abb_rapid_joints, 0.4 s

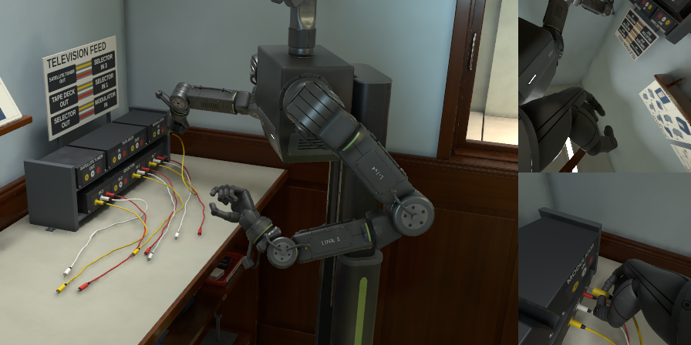R joints -22 53 35 77 25 -69 109, 311 -742 150, 49 -10 -87, -53 -83 -20, 2, tips 15 27 90, 15 46 92, 6 37 54, -8 36 48, -19 35 44. L joints -49 10 1 126 -24 59 -43, 287 155 291, 91 3 41, 17 89 -43, 11, tips 14 -23 91, 14 -56 92, 6 -37 63, -8 -34 56, -18 -33 50. Torso joints 842. Base. Camera 481 1547 892, -20 -91 -36, -98 20 3
T_ROB_R: MoveAbsJ [-21.5,53.0,35.1,77.3,25.4,-69.1,109.1], vmax, fine, tool0;
T_ROB_R: g_MoveTo 1.7;
T_ROB_R: Set_thumb [15.2,27.5,90.3];
T_ROB_R: Set_index [15.5,46.2,91.8];
T_ROB_R: Set_middle [5.8,37.3,54.3];
T_ROB_R: Set_ring [-8.2,35.9,48.2];
T_ROB_R: Set_little [-18.6,34.7,43.5];
T_ROB_L: MoveAbsJ [-49.1,10.1,1.0,126.2,-24.3,58.5,-43.3], vmax, fine, tool0;
T_ROB_L: g_MoveTo 10.6;
T_ROB_L: Set_thumb [14.3,-23.1,90.7];
T_ROB_L: Set_index [14.3,-55.7,92.1];
T_ROB_L: Set_middle [5.6,-36.9,62.6];
T_ROB_L: Set_ring [-8.3,-33.9,55.7];
T_ROB_L: Set_little [-18.0,-33.0,50.2];
Set_torso [842.3];
Set_base [0.0,0.0,0.0];

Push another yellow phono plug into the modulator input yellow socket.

T_ROB_R: MoveAbsJ [-18.3,53.1,31.9,73.8,24.4,-67.4,109.8], vmax, fine, tool0;
T_ROB_R: g_MoveTo 0.0;
T_ROB_R: Set_thumb [16.2,30.4,89.4];
T_ROB_R: Set_index [16.5,43.2,89.8];
T_ROB_R: Set_middle [5.7,37.3,54.2];
T_ROB_R: Set_ring [-8.3,36.0,48.2];
T_ROB_R: Set_little [-17.6,34.7,44.5];
T_ROB_L: MoveAbsJ [-49.1,10.1,1.0,126.2,-24.3,58.6,-43.4], vmax, fine, tool0;
T_ROB_L: Set_thumb [14.4,-22.5,90.7];
T_ROB_L: Set_index [14.3,-55.5,92.0];
T_ROB_L: Set_middle [5.5,-36.9,62.7];
T_ROB_L: Set_ring [-8.5,-34.1,54.9];
T_ROB_L: Set_little [-17.4,-33.1,49.6];
